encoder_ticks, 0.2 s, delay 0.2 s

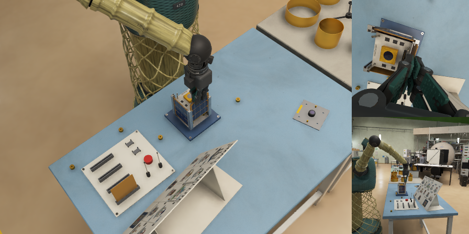R joints 143 32 33 114 -54 -58 -51, 665 -184 1057, 0 0 -100, 98 17 0, 2. Torso joints 636. Base. Camera 1339 -562 2056, -53 22 -82, 49 87 -8
3676,2407,2420,3349,1439,1392,1466,2,636,0,0,2048

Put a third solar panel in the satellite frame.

3652,2400,2410,3357,1414,1424,1483,0,634,0,0,2048
